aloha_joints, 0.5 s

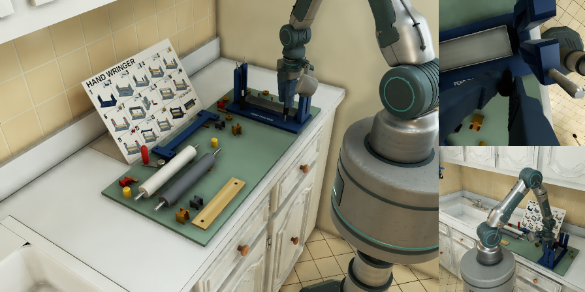R joints 47 34 122 1 23 -87, 337 -325 115, 0 1 -100, -63 78 0, 17. Torso joints 330. Base. Camera 290 936 852, 18 -78 -60, -98 -22 -2
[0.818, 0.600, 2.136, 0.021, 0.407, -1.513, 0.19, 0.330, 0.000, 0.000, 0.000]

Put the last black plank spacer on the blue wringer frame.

[0.818, 0.687, 2.131, 0.026, 0.323, -1.517, 0.10, 0.330, 0.000, 0.000, 0.000]
